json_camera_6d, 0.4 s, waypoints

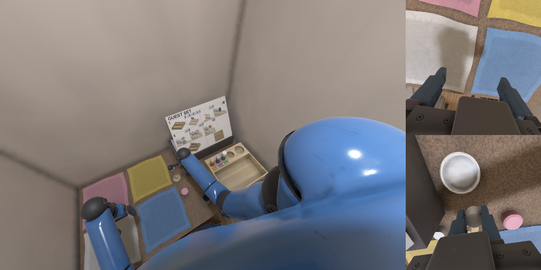R -100 243 908, 0 63 78, 49 68 -55, 28. L -376 397 662, 0 63 77, 87 -38 32, 94. Base. Camera 927, 0 -63 -78
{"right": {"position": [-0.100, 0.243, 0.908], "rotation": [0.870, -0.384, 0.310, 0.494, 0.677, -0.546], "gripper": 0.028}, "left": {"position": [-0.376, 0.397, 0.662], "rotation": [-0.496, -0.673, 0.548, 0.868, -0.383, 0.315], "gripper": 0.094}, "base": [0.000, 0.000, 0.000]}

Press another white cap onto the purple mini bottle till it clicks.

{"right": {"position": [-0.011, 0.166, 0.848], "rotation": [0.870, -0.383, 0.311, 0.494, 0.677, -0.546], "gripper": 0.000}, "left": {"position": [-0.376, 0.397, 0.662], "rotation": [-0.496, -0.673, 0.548, 0.868, -0.383, 0.315], "gripper": 0.094}, "base": [0.000, 0.000, 0.000]}
